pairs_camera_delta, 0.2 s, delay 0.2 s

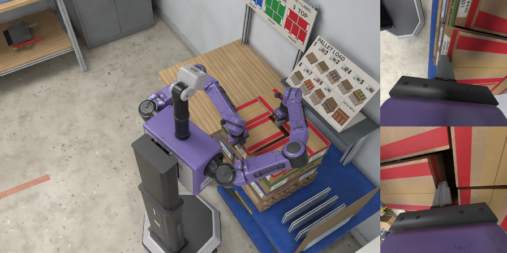R 438 -3 1774, -18 67 72, 85 -27 46, 0. L 241 92 1710, 21 50 84, 84 -53 10, 0. Base. Camera 1705, -2 -60 -80

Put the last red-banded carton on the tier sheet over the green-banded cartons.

R: position x=-4 y=+13 z=+14 rotation rx=-0.9 ry=-0.8 rz=+0.5 | L: position x=+4 y=+8 z=+16 rotation rx=+0.8 ry=+0.7 rz=-0.7 grip=+1 | base forward=+0 left=+0 turn_left=+0.0
